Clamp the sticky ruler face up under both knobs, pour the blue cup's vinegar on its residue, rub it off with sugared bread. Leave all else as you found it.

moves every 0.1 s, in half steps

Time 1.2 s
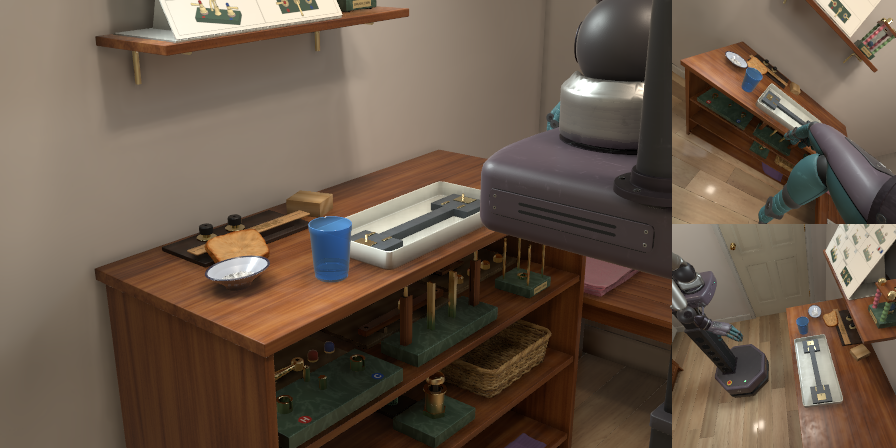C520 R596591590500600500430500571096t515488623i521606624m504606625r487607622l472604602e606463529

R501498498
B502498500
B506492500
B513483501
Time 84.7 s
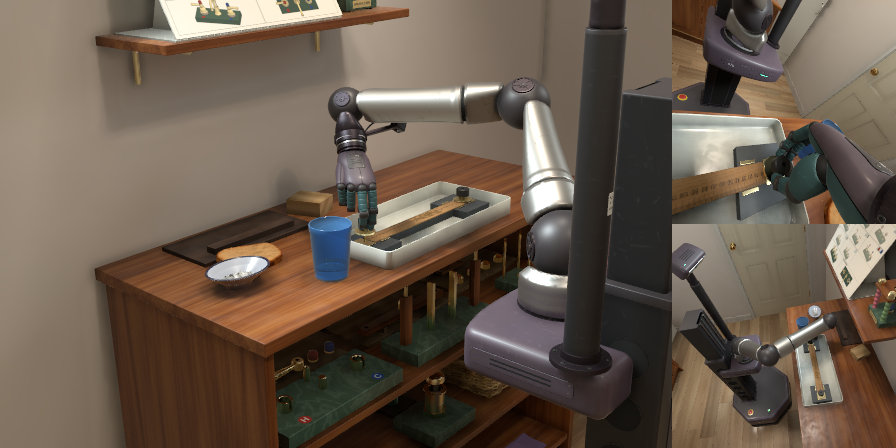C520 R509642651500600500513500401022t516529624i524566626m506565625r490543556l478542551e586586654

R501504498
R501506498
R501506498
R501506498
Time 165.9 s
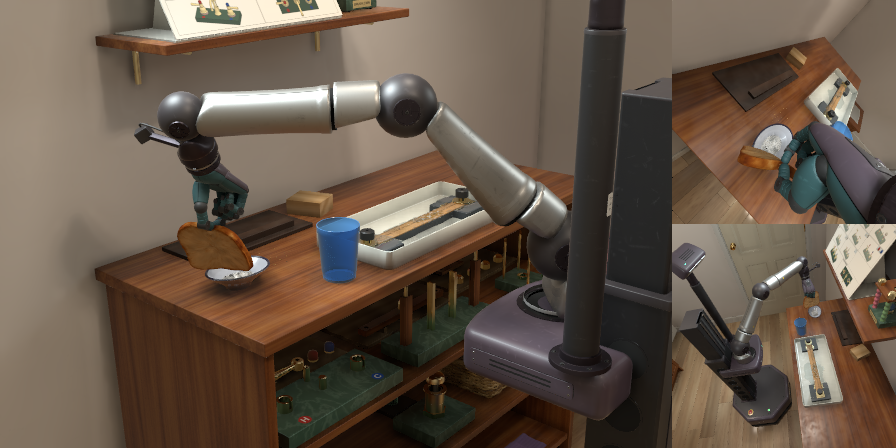C520 R442628601492598485548517586000t517539606i519553608m506545563r490543556l478542551e524569580

hold
hold
hold
hold
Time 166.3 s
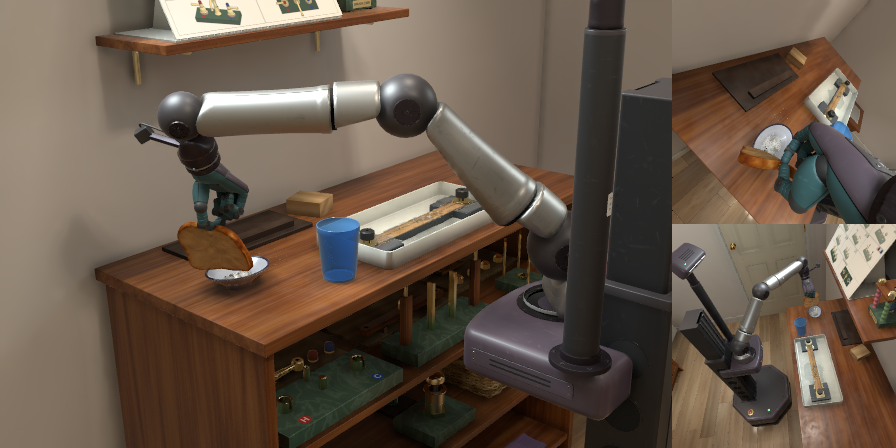C520 R442628601492598485548517586000t517539606i519553608m506545563r490543556l478542551e524569580

hold
hold
hold
hold
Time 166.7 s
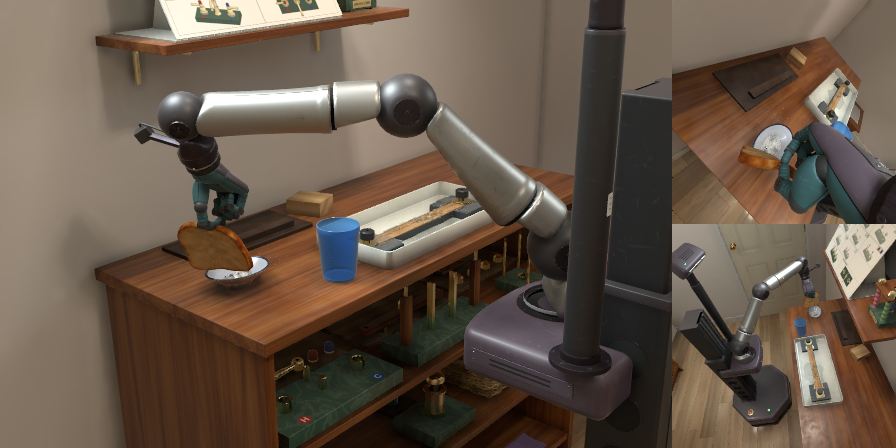C520 R442628601492598485548517586000t517539606i519553608m506545563r490543556l478542551e524569580

hold
hold
hold
hold
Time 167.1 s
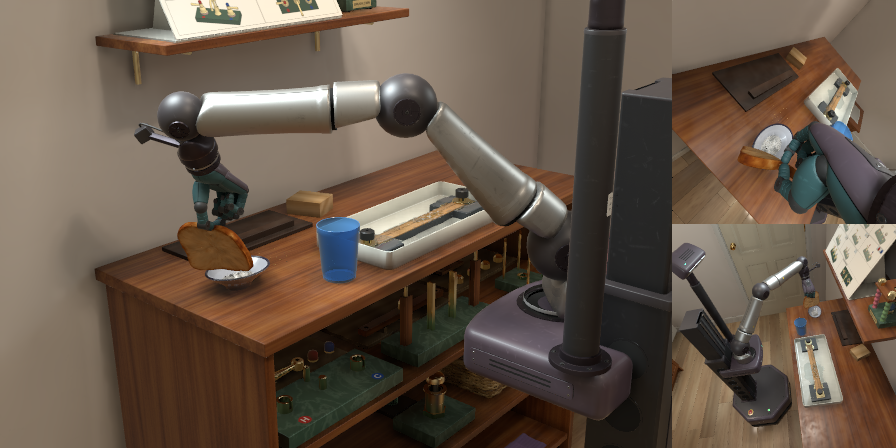C520 R442628601492598485548517586000t517539606i519553608m506545563r490543556l478542551e524569580

hold
hold
hold
hold
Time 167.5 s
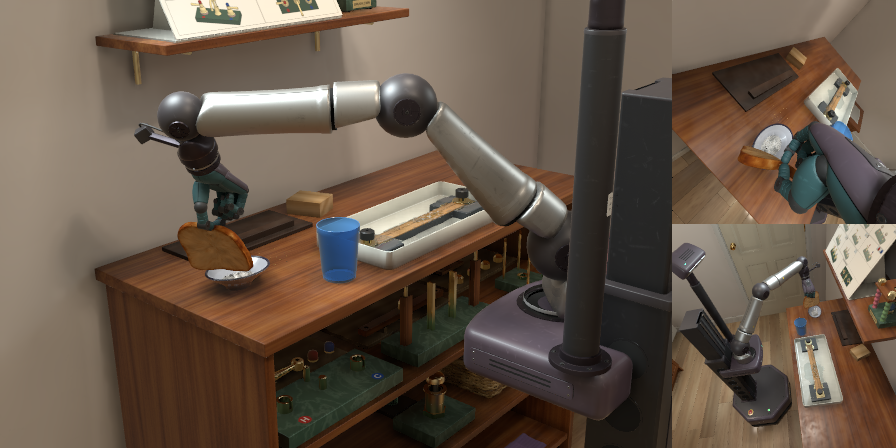C520 R442628601492598485548517586000t517539606i519553608m506545563r490543556l478542551e524569580

hold
hold
hold
hold
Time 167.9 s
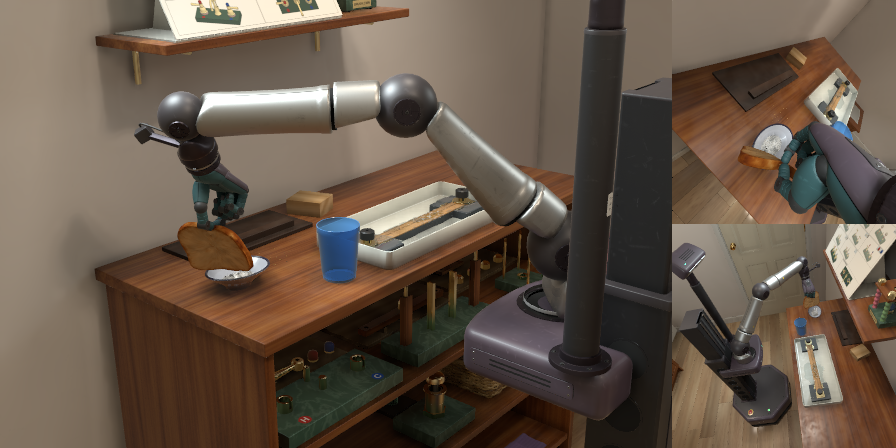C520 R442628601492598485548517586000t517539606i519553608m506545563r490543556l478542551e524569580

hold
hold
hold
hold
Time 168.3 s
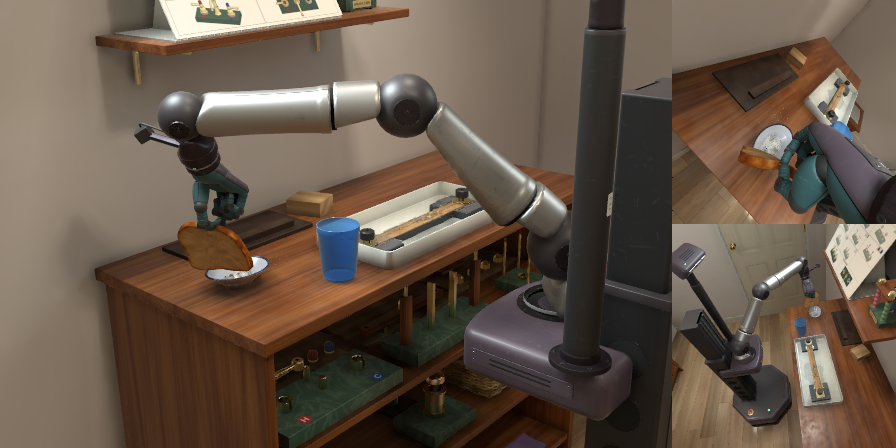C520 R442628601492598485548517586000t517539606i519553608m506545563r490543556l478542551e524569580

R503512499
R505526503
R514530521502500496500
R524526540506500494500
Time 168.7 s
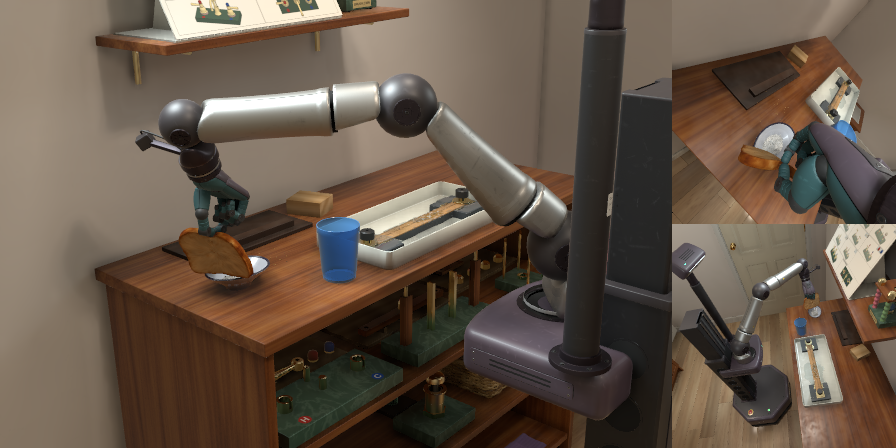C520 R442632602492599485548517586000t517539606i519553608m506545563r490543556l478542551e524569581

R532526555510500485500
R535534557515500476500e484520514
R532548554518498471500
R529558547520498467500
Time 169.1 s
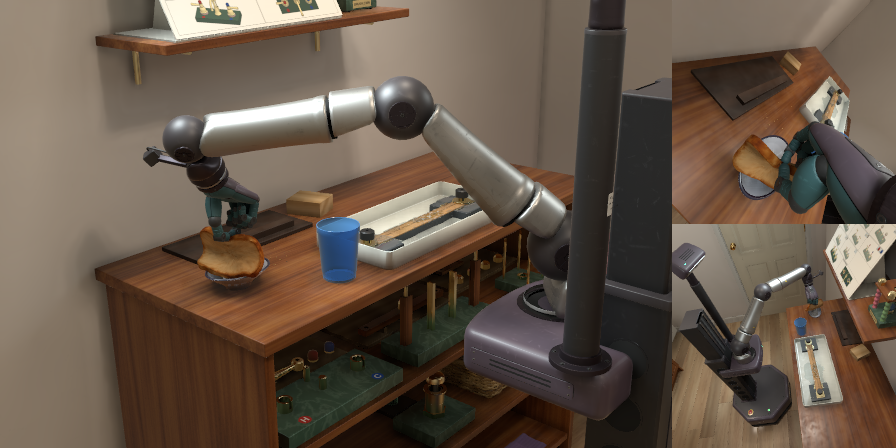C520 R448638612505600493549504587000t517539606i519553608m506545563r490543556l478542551e522572583

R521566534519496469500
R513570518517496473500t501505498
R506564506
R503554499
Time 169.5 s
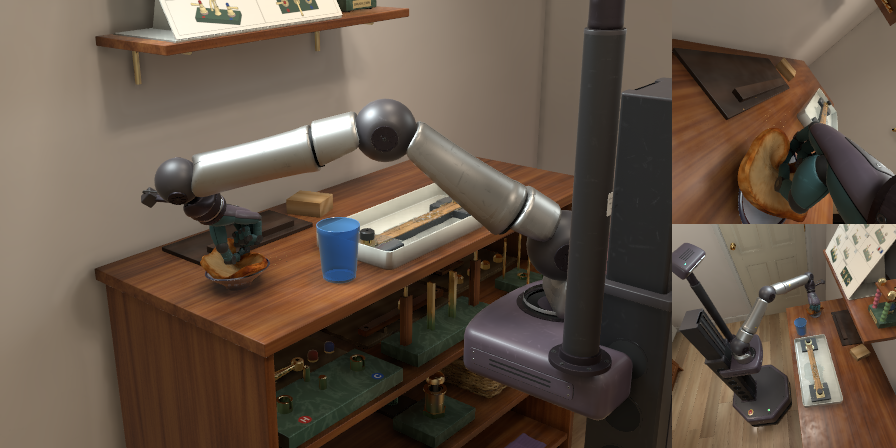C520 R451650617521598503546487588000t517539606i519553608m506545563r490543556l478542551e515580581

R502540496501500498500
R501534498
R504522502
R505514503
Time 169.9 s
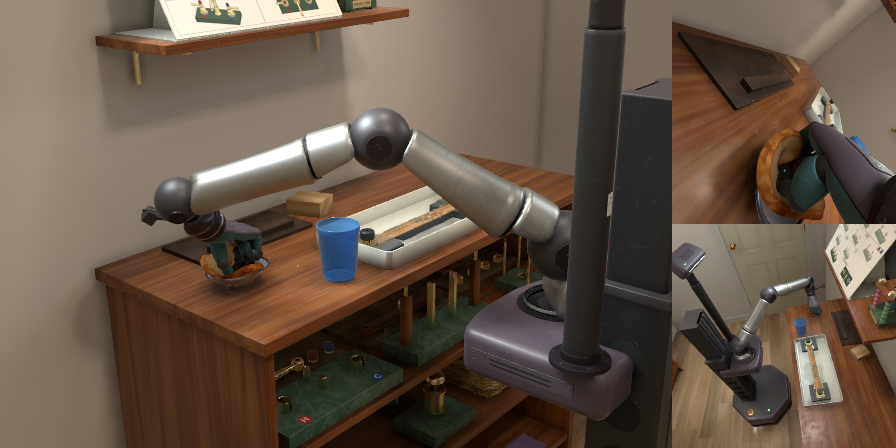C520 R451656617522597503546486588000t517539606i519553608m506545563r490543556l478542551e514583581

R504508500
R500506496
R498506492
R496504491
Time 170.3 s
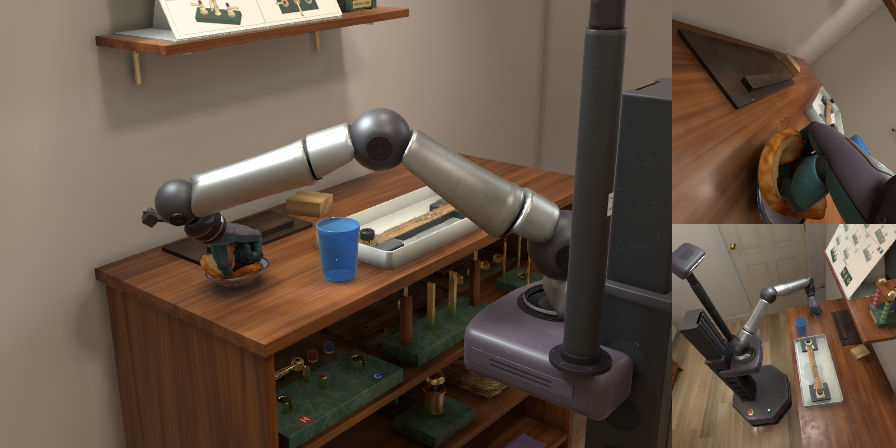C520 R451657617522598503546487588000t517539606i519553608m506545563r490543556l478542551e514583581

R500504496
R504504502
R506502506
R506502506
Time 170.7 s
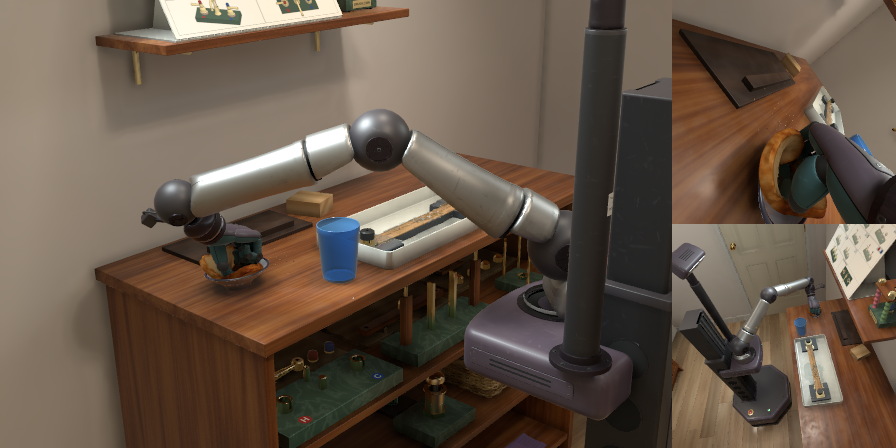C520 R451657617522598503546487588000t517539606i519553608m506545563r490543556l478542551e514583581

hold
hold
hold
hold
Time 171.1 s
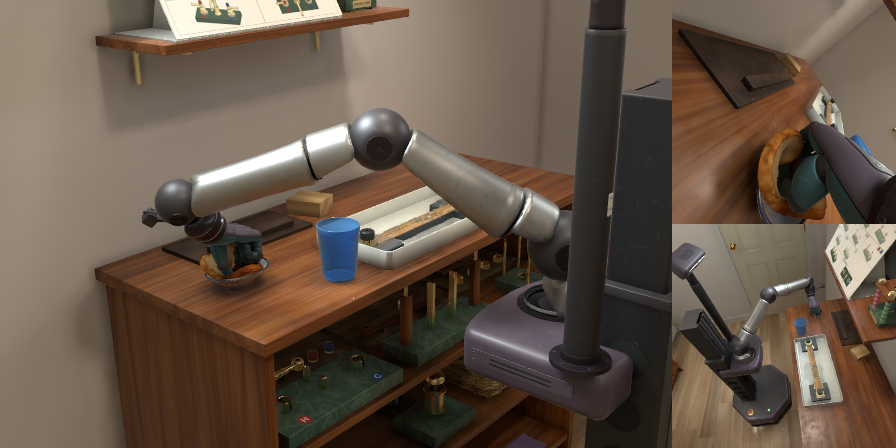C520 R451657617522598503546487588000t517539606i519553607m506545563r490543556l478542551e514583581

hold
hold
hold
hold
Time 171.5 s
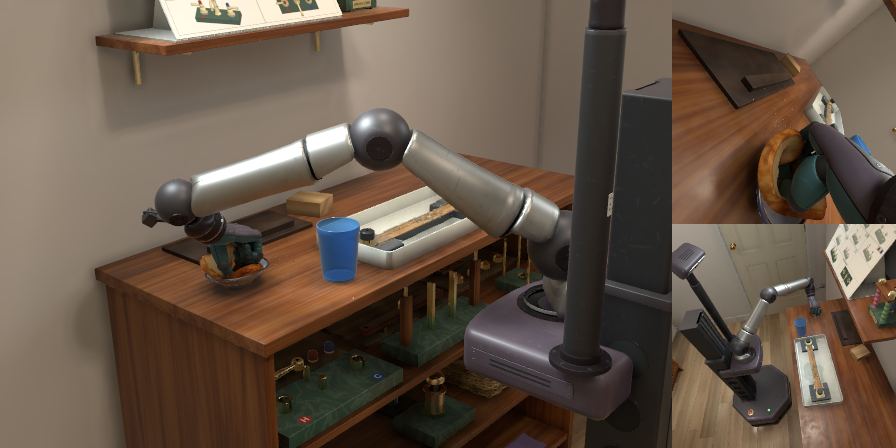C520 R451657617522598503546487588000t517539606i519553607m506545563r490543556l478542551e514583581

hold
hold
hold
hold
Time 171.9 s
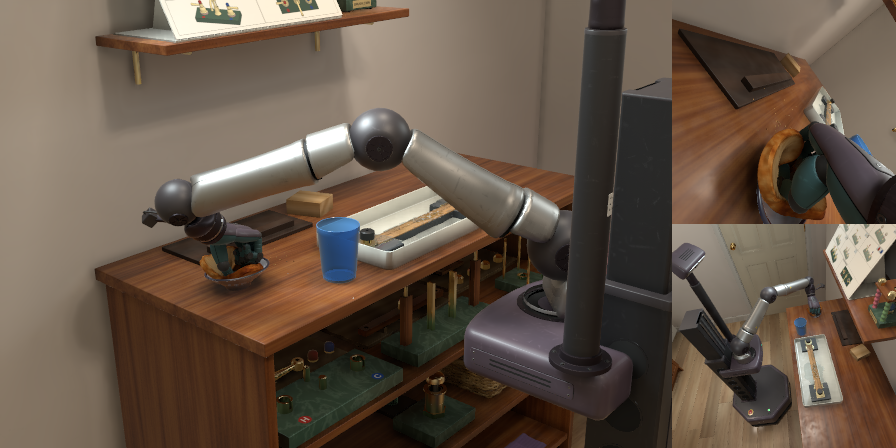C520 R451657617522598503546487588000t517539606i519553607m506545563r490543556l478542551e514583581

hold
hold
hold
hold
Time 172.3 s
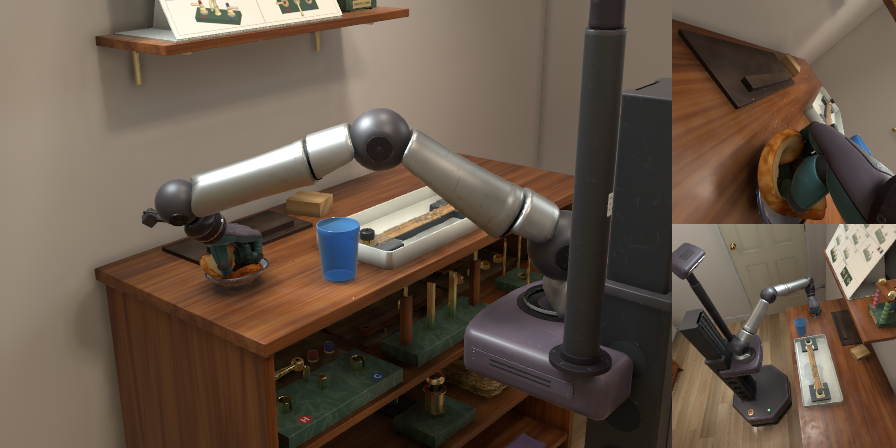C520 R451657617522598503546487588000t517539606i519553607m506545563r490543556l478542551e514583581

hold
hold
hold
hold
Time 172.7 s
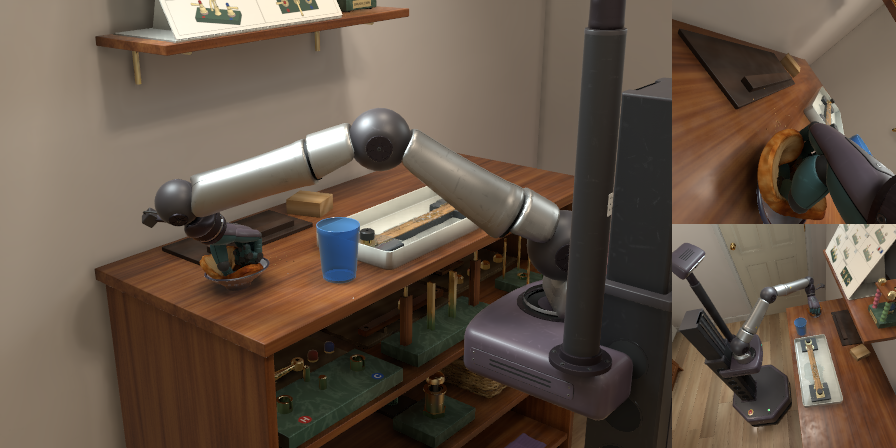C520 R451657617522598503546487588000t517539606i519553607m506545563r490543556l478542551e514583581

hold
hold
hold
hold
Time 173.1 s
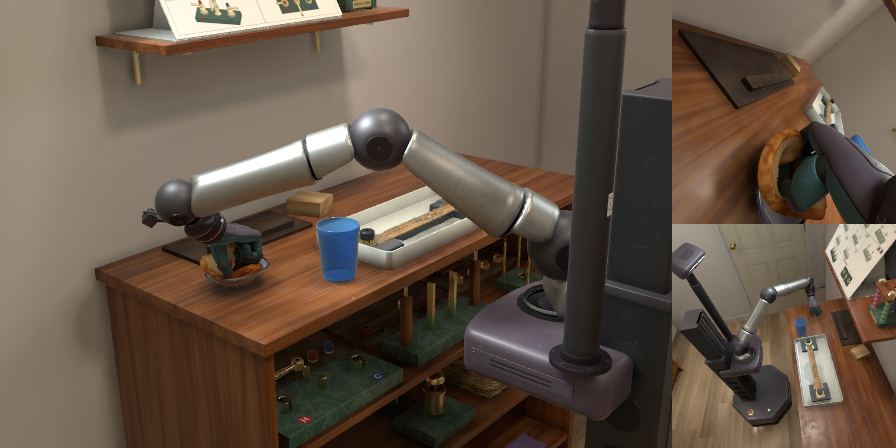C520 R451657617522598504546487588000t517539606i519553607m506545563r490543556l478542551e514583581

hold
hold
hold
hold
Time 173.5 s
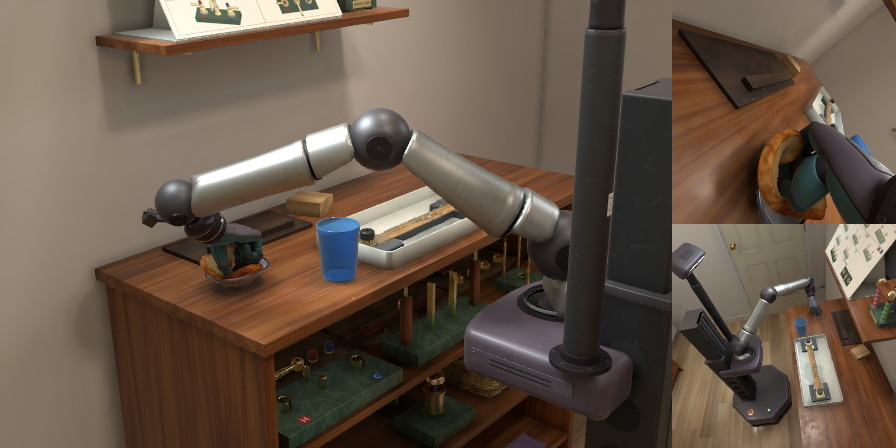C520 R451657617522598504546487588000t517539606i519553607m506545563r490543556l478542551e514583581

hold
R504488502
R502472501
R501452498501500503500
